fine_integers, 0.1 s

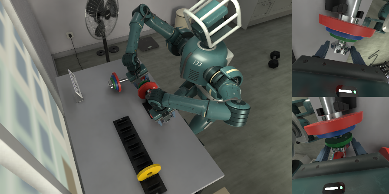R 387 -60 930, -34 -1 -94, 94 1 -34, 66. L 386 222 933, -33 0 -94, -94 -1 33, 66. Base. Camera 723 669 1732, -29 -59 -75, -90 44 1
38660,-6018,92979,-20224,-20497,3662,6602,38600,22173,93303,20478,-20295,-3469,6600,0,0,0

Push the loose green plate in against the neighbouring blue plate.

38613,-5877,92878,-20210,-20486,3643,6602,38608,22168,93322,20470,-20285,-3452,6600,1,-8,-4
